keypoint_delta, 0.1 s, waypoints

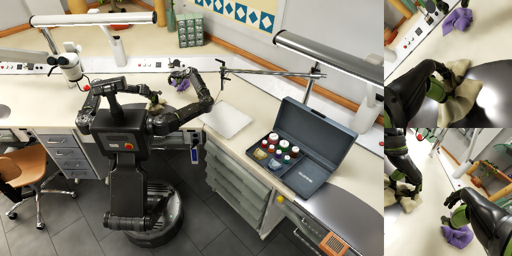R -209 1114 1551, -29 94 19, -78 -35 52, 28, tips 15 25 124, 24 68 125, 6 68 125, -10 40 66, -21 39 60. L -351 1217 1468, 0 100 0, -15 0 -99, 40, tips 15 -18 124, 24 -73 125, 6 -74 125, -10 -40 66, -21 -39 59. Base. Camera 1235, -4 71 70, 100 6 0

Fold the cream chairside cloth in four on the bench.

R500500500505503497497500501t500500500i500500500m500500500r500500499l500500500 L501499500498501491500500511t500506500i500494500m500497500r500500500l500500501 B500500500
